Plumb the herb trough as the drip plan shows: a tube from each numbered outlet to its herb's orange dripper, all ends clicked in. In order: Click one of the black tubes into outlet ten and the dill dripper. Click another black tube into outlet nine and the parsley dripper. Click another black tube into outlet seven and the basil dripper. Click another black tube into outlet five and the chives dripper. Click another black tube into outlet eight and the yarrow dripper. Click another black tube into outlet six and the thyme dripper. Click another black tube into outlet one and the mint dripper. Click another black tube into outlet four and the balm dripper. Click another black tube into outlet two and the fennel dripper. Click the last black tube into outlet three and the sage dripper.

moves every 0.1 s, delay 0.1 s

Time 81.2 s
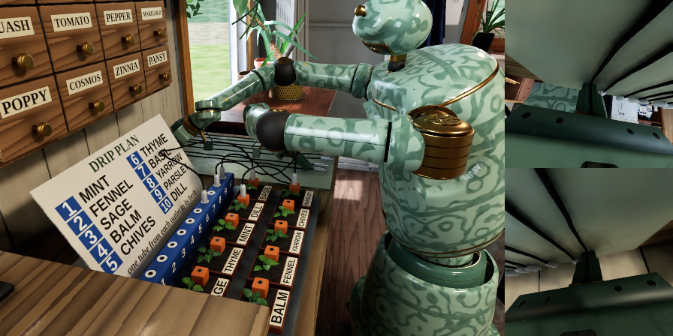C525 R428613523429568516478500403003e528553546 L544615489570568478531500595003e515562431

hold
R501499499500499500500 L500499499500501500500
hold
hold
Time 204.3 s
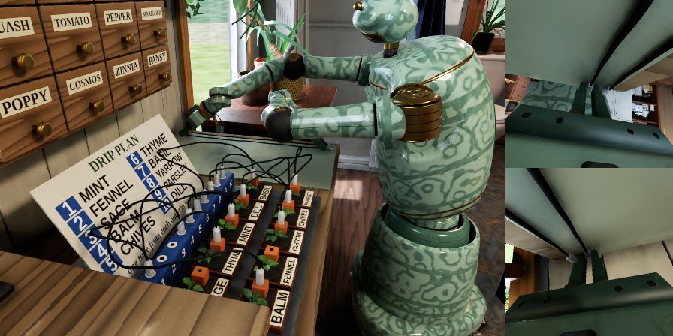C525 R434613565429568519474500404011e539554576 L564615528569568476532500595012e521572468

R505494498 L500488500
R511486494 L498474499502500503500
R520476487499501500500 L494458497507501512500
R529474479497503499500 L491450493513501522500
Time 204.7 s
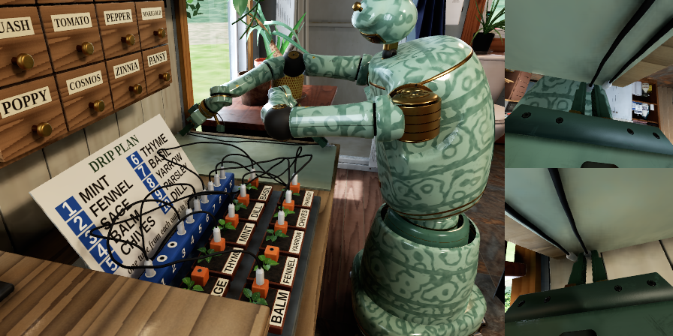C525 R436611564429568519474500403011e539551578 L563610528568569477532500595012e520569467

R535477474488511497500 L486452489517502528500
R536481470478520495500 L480458485518502530500
R535484468473524493500 L476465483517502529500
R533486466472525493500 L473471481516501528500
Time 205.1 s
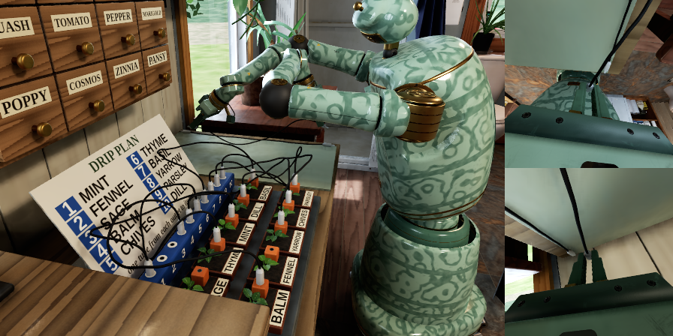C525 R449602554434573518459485410011e542538582 L557591524538593495536490593012e517550457

R532487465472525493500 L469476479515501526500
R531487464472525494500 L466478476514501525500
R531486461472525494500 L462481472514501524500
R532485459471525493500 L457482470514501524500
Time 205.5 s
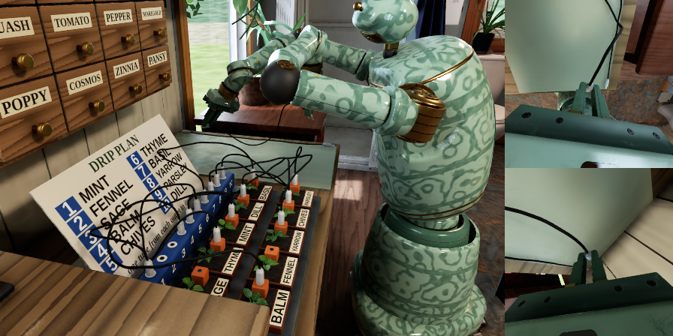C525 R464596537446584506427456448011e544534583 L541579514496598521544483588012e518536432

R532484456472525493500 L452484466513501524500
R532483454472524494500 L448486463513501523500
R530482453474522494500 L446488461512501521500
R528482454477520495500 L445490460510500518500
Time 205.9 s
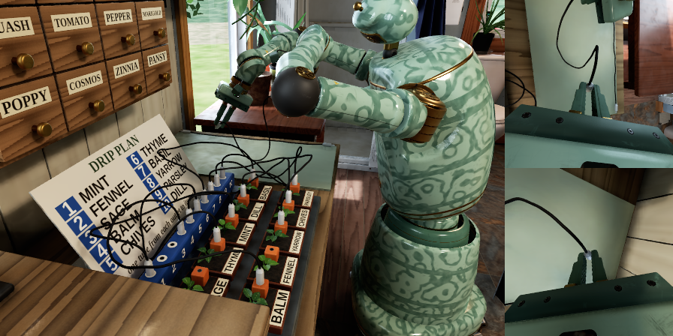C525 R476589519451587490413450496011e544533583 L520572500467585541552481583012e526541404

R526481455480518495500 L444492460509500516500
R525481456482516496500 L444494459508500515500
R522481458484513497500 L444495460507500513500
R521481459486511497500 L444496460507500511500
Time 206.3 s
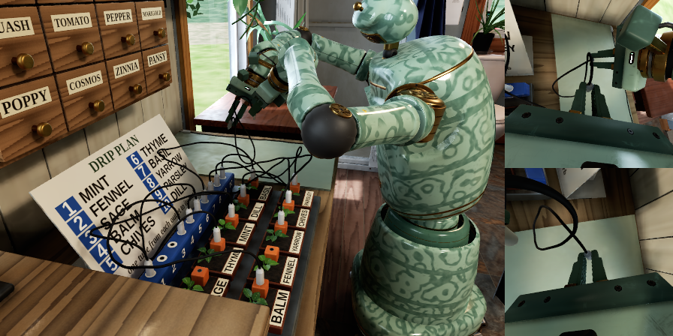C525 R485582502452585479414458529011e543533579 L499570485451571551557482580012e535549388

R520480460488510497500 L444497460506500510500
R519481462490509498500 L445498460505500509500
R516482466492507498500 L449499463505500508500
R513484470493506499500 L454499467504500506500
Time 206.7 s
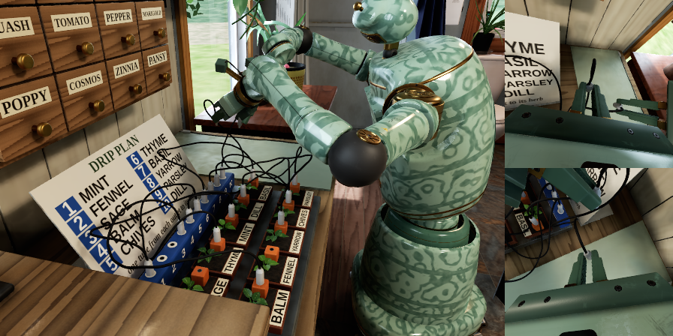C525 R494575485451582471419468549011e542531570 L475569469443559557560484578012e544556378

R511487476495504499500 L463499474503500504500
R508490483497502500500 L474499482502499503500
R505494491498501500500 L486500491
hold
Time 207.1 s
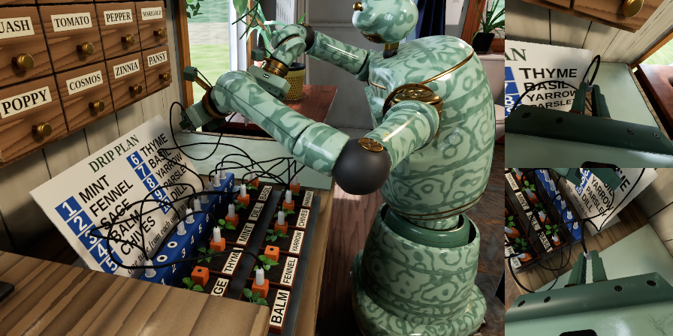C525 R498569474450581469422473556011e542529562 L459569457439553559561484577012e545559378

hold
hold
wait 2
R500499501
hold
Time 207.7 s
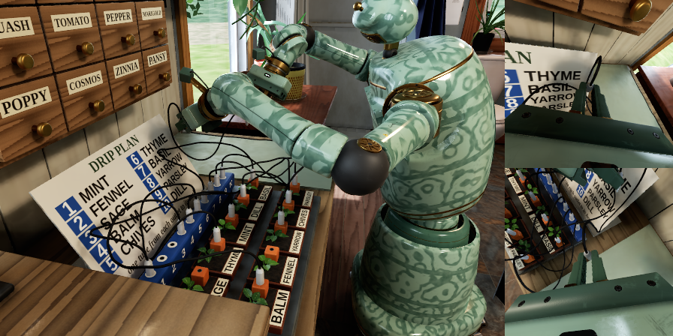C525 R498569473450580468422473556011e542528561 L457569457438552559561484578012e545559378

R500500501 L500499500
hold
hold
R501499500
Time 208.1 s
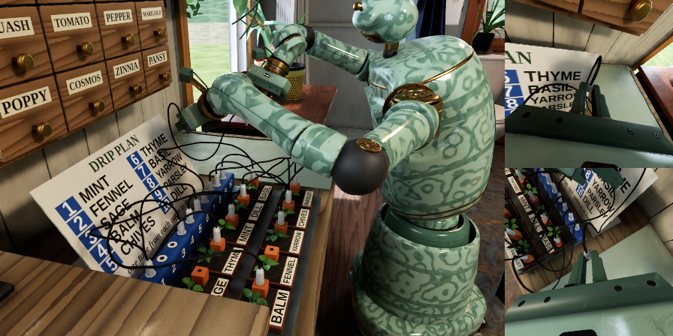C525 R498569474450580468422473556011e542529562 L457569457438552559561484578012e545559378

B499502500
B497507502
B494515504
B491523506
B488530508
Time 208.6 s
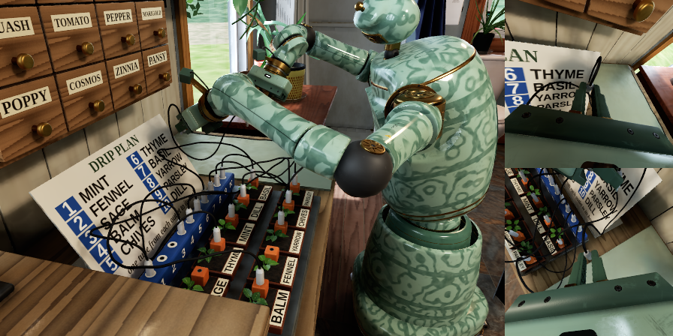C525 R499569470450580468422473556011e543529558 L458569453438552558560484578012e546559374

B486536510
B483541511
B481546513
B480549514
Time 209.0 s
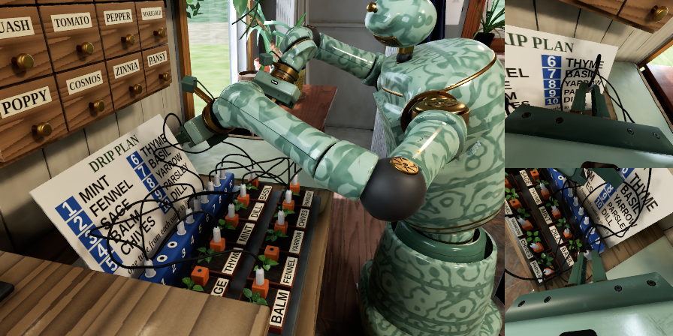C525 R502569450451580466420473554011e544529539 L462569432436552557558484580012e553559356

B480550513
B480549513
B481548513
B482545512
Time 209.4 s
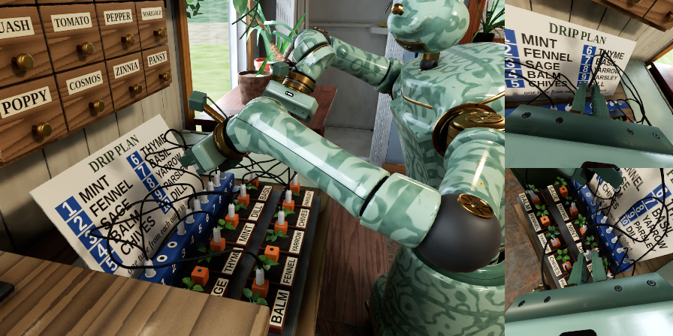C525 R509569422452580465418473551011e547529513 L470569403434552554555484582012e563559331

B484540511
B486535510
B488529508
B491522506
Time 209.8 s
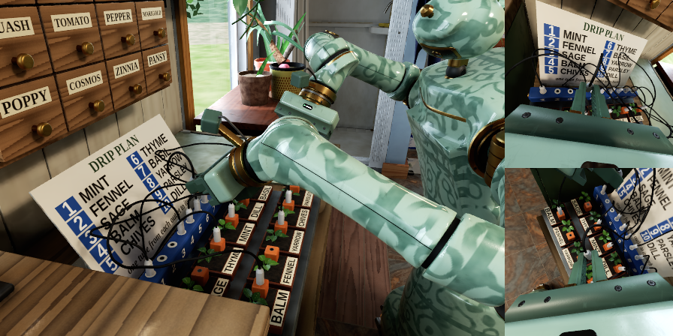C525 R515569400453580463416473548011e550529492 L477569379432552552552484584012e572559310

B495513504
hold
hold
hold
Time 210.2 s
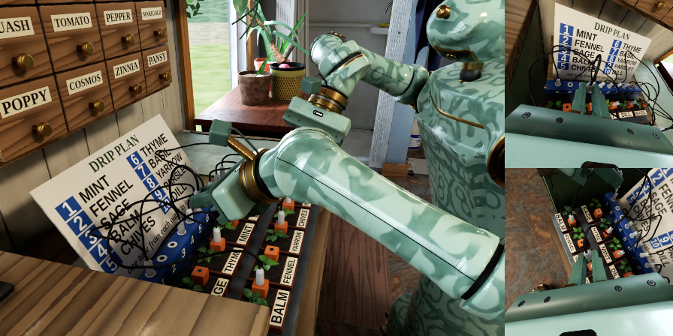C525 R518569391454580463416473547011e551529484 L479569370432552551551484584012e576559302

hold
hold
hold
R498504497497500499500 L494504499497500499500
